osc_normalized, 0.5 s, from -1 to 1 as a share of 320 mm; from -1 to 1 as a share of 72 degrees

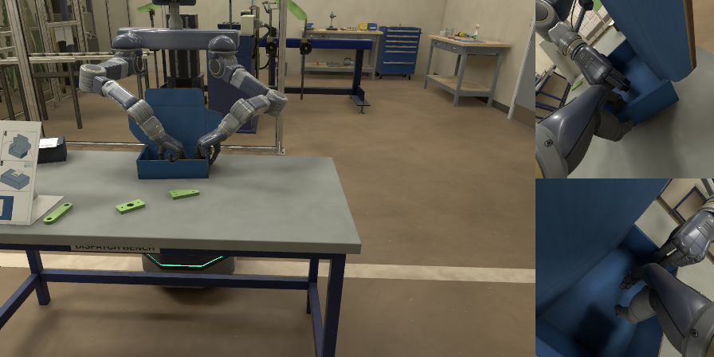R 507 57 26, -5 -13 -99, -28 95 -12, 37, tips 15 24 125, 23 71 126, 8 80 129, -10 40 66, -21 39 59. L 507 196 45, 2 -8 -100, -10 99 -8, 6, tips 16 -37 123, 23 -58 124, 6 -58 123, -10 -43 55, -22 -42 51. Base. Camera 1939 433 601, -92 -1 -40, -2 100 2

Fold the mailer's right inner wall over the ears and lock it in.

[-0.005, -0.162, 0.152, 0.004, -0.002, -0.046, 0.34, 0.000, 0.000, 0.000, 0.000, 0.000, 0.000, -0.007, -0.049, -0.013, 0.000, 0.000, 0.000, 0.000, 0.000, 0.000, 0.021, -0.136, 0.004, -0.001, 0.000, -0.046, 0.99, 0.000, 0.000, 0.000, -0.001, 0.003, 0.001, 0.000, 0.003, -0.001, 0.000, 0.000, 0.000, 0.000, 0.000, 0.000, 0.000, 0.000, 0.000]
